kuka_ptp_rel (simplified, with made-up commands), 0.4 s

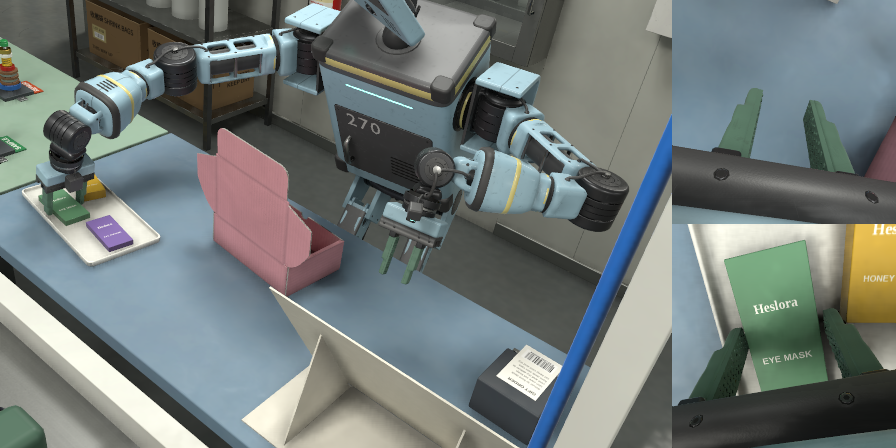R joints 112 39 -99 42 82 -82 107, 631 -508 19, -5 -24 -97, -98 22 0, 64. L joints 115 57 -83 123 68 -85 65, 512 253 144, 42 1 -91, 0 -100 -1, 36. Torso joints 400. Base. Camera 1495 607 933, -74 -37 -56, -52 85 12

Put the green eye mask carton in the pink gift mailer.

R: PTP_REL {A1 0.04, A2 -0.10, A3 0.03, A4 -0.13, A5 0.00, A6 -0.09, A7 -0.02}
R: GRIP(53.3)
L: PTP_REL {A1 -0.01, A2 -0.03, A3 0.00, A4 -0.06, A5 0.00, A6 0.01, A7 -0.03}
